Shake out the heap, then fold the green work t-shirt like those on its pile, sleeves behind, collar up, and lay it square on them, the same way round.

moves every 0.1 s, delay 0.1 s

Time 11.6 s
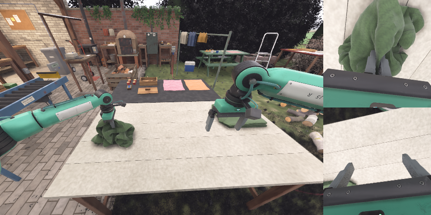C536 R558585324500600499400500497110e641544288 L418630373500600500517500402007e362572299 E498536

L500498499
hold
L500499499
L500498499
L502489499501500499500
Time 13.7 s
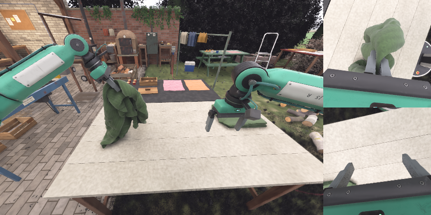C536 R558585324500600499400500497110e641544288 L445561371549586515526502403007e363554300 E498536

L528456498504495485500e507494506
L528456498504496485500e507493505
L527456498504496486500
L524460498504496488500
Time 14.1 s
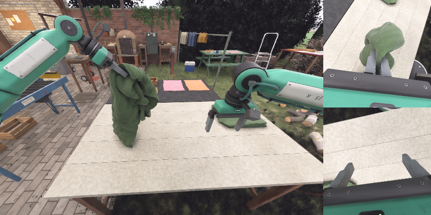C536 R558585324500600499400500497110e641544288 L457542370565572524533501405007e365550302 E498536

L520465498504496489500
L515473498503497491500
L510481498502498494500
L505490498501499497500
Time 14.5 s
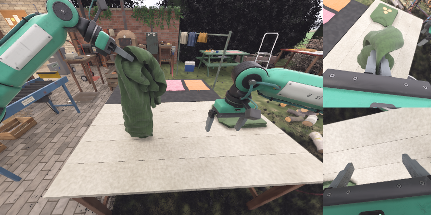C536 R557585324500600499400500497110e641544288 L466527370574560531538501407007e368548304 E498536

hold
hold
L499499499
hold
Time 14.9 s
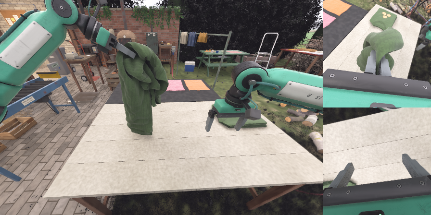C536 R557585324500600499400500497110e641544288 L468525370575558532539500408007e369547304 E498536

hold
hold
R500498499 L500498498
R500495499e499496501 L500495499e500495500
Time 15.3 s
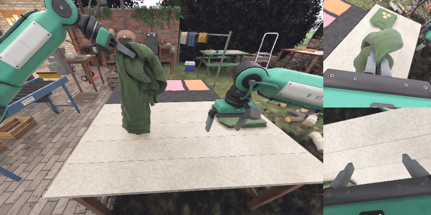C536 R557585324500600499400500497110e641544288 L468525370575558532539500408007e369547304 E498536

R500490499e499491501 L499490499e500490499
R500486498e499487502 L499485498e500487500
R499482498e499483502 L499482498e500484501
R499479499e499480502 L500479498e501481501
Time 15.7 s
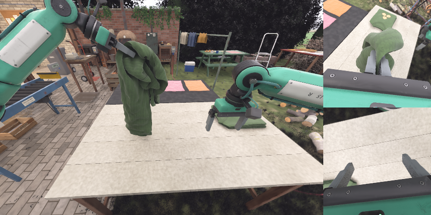C536 R558584324500600499400500497110e641544287 L468524370575558532539500408007e369547304 E498536

R500475499e499479502 L500475499e502479502
R500474499e499478501 L500473499e503478502
R500478499e499480501 L500477498e502480501
R500481499e499483502 L500481498e501483501
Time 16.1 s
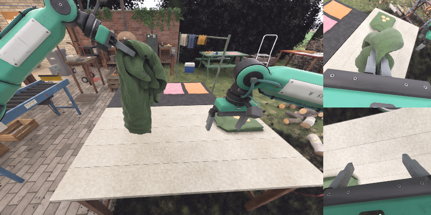C536 R558583324500600499400500497110e641543288 L468523370575558532539500408007e369546304 E498536

R500481499e499482502 L499481499e501483501
R500481499e499481502 L499481499e501482501
R500480498e499481502 L500479498e501481501
R500478498e499479502 L500477498e501480501
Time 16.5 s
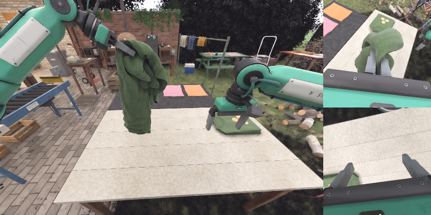C536 R558583324500600499400500497110e641543288 L468523370575558532539500408007e369546304 E498536

R500477498e499478501 L500477498e501479501
R499479499e499480502 L500479499e501481501
R499479499e499480502 L499478499e501481501
R500479499e499480502 L499479499e501481501
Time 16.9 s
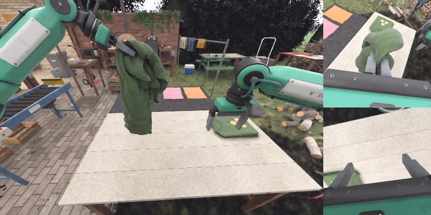C536 R558583324500600499400500497110e641543288 L468523370575558532539500408007e369546304 E498536

R500479499e499479501 L500479498e500480501
R500478498e499479501 L500478498e501479501
R500479498e499480502 L500479498e501481501
R499478498e499480502 L499478498e501480501
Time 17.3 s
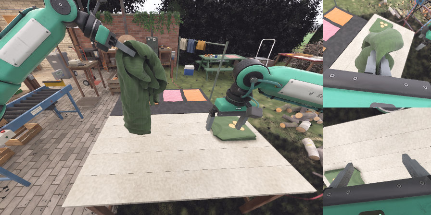C536 R558583324500600499400500497110e641543287 L468523370575558532539500408007e369546304 E498536

R499478499e499480502 L499477498e501480501
R500480499e499480502 L499479499e501481501
R500479499e499479501 L500478499e501480501
R500479498e499480501 L500479498e501481501
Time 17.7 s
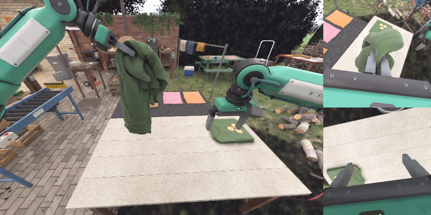C536 R558584324500600499400500497110e641544288 L468523370575558532539500408007e369546304 E498536

R500479498e499481502 L500479498e501482501
R500479499e499480502 L500478498e501481501
R499480499e499480502 L500479498e501480501
R499483498e499481502 L499482498e500483500
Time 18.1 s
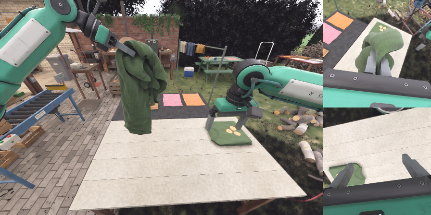C536 R558583324500600499400500497110e641543287 L468523370575558532539500408007e369546304 E498536

R500487498e500484502 L499487498e499486500
R500491499e500490502 L499491499e500493500
Le501497501
hold
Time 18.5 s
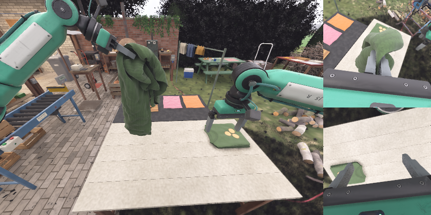C536 R558586324500600499400500497110e641544287 L468525370575558532539500408007e369548304 E498536

hold
hold
hold
hold
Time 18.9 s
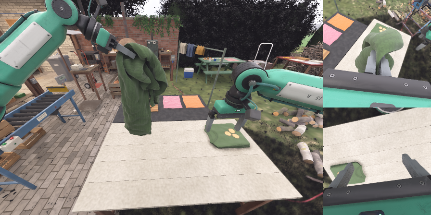C536 R558585324500600499400500497110e641544287 L468525370575558532539500408007e369547303 E498536

hold
hold
hold
hold
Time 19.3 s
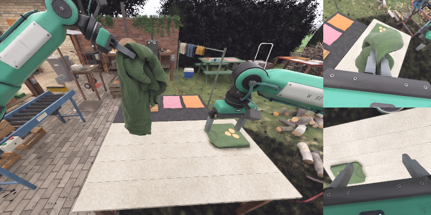C536 R558585324500600499400500497110e641544287 L468525370575558532539500408007e369547304 E498536

hold
hold
hold
hold
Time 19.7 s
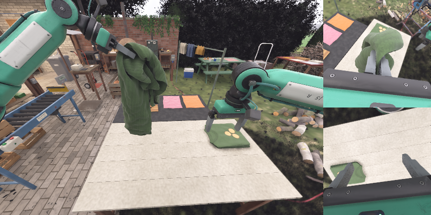C536 R558585324500600499400500497110e641544287 L468525370575558532539500408007e369547304 E498536

hold
L500460498
L500428498e526460509
L502445496
L502492497
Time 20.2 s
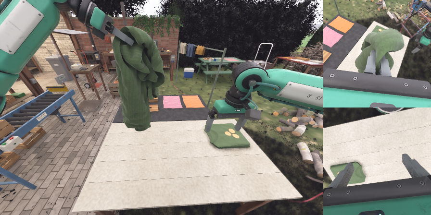C536 R558585324500600499400500497110e641544287 L468509370575558532538500408007e374538305 E498536

L499564500e478540495
L496617501e464566487
L495590499
R497498499 L497520497
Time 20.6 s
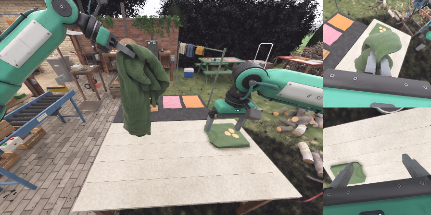C536 R557585325500600499400500497110e640544288 L468531370575558532539500408007e366550303 E498536

L502433497e519466511
L504381496e538436517
L505409494e531449511
L503478496e509488503
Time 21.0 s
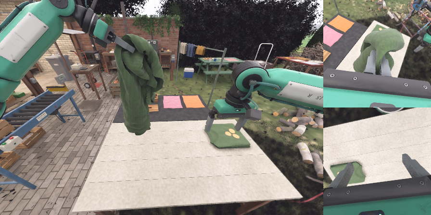C536 R558585324500600499400500497110e642544287 L468513370576557532539500408007e373540305 E498536

L497564502e480537495
L493618503e464568487
L493590500e474552488
L498520497e495511497
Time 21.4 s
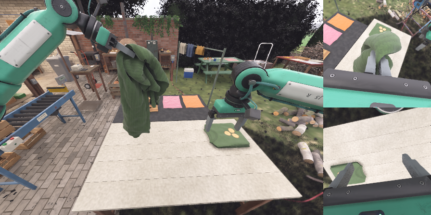C536 R557585325500600499400500497110e640544288 L467532371575558532539500408007e366551303 E498536

L503433496e519464510
L506380495e538436517
L506409494e532450512
L502479497e509489503
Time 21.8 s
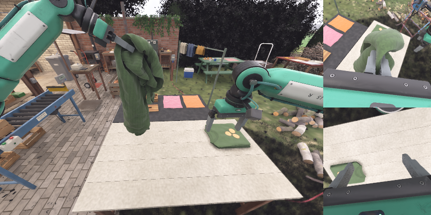C536 R558585324500600499400500497110e642544287 L468513370576557532539500408007e373540305 E498536

L496565503e479540495
L493618504e464566487
L493590500500500499500
L498527496
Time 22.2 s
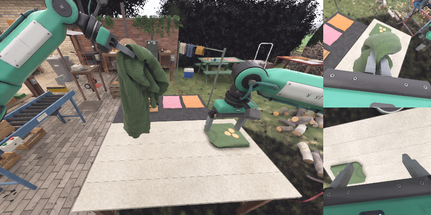C536 R557585325500600499400500497110e640544288 L468531371575558532539500408007e366550303 E498536

L504472494
L505447495
L504460497
L500487499
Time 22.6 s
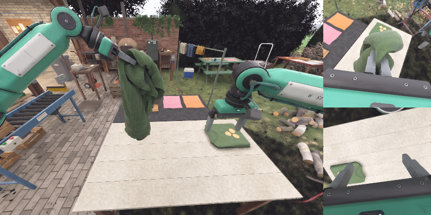C536 R558585324500600499400500497110e641544287 L468528370576557532539501408007e368549303 E498536

hold
hold
hold
hold
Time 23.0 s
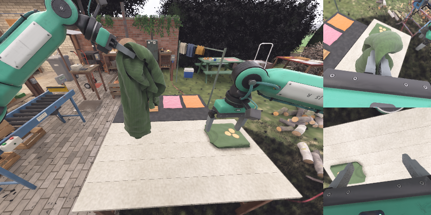C536 R558585324500600499400500497110e641544287 L468525370575558532539500408007e369547304 E498536

hold
L501498498
hold
hold
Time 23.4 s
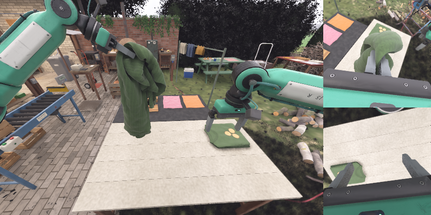C536 R557585324500600499400500497110e641544288 L468525370575558532539500408007e368547304 E498536

hold
L499499499
L499499498
hold
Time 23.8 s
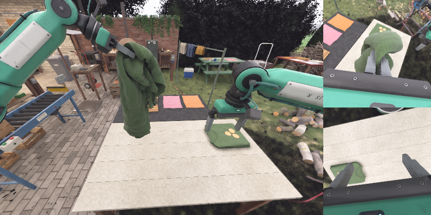C536 R558585324500600499400500497110e641544287 L468525370575557532539500408007e369547304 E498536

hold
hold
hold
hold
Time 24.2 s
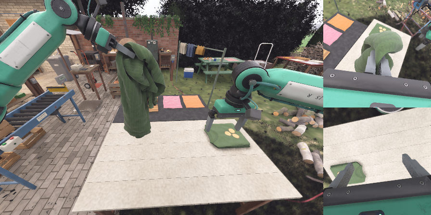C536 R558585324500600499400500497110e641544287 L468525370575558532539500408007e369548304 E498536

hold
hold
hold
hold
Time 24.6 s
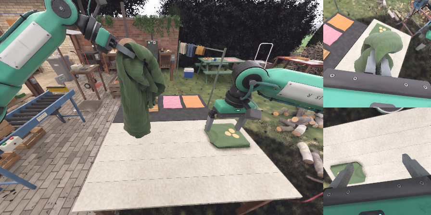C536 R558585324500600499400500497110e641544287 L468525370575558532539500408007e369548304 E498536

hold
hold
hold
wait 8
R497503500498502502500
